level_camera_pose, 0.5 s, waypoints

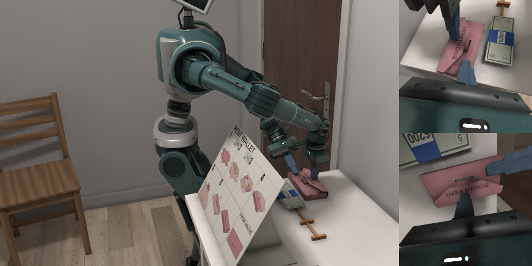R 362 783 1351, 3 99 12, -19 -11 98, 0. L 305 790 1409, 34 67 -65, -94 20 -29, 0. Base. Camera 828, -2 40 92, 100 6 0
R591696588503599512481489598000 L576698602534567435406520471000 B500500500

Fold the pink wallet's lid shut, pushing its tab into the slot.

R590696587503599512481489598000 L576700603534569436406519471000
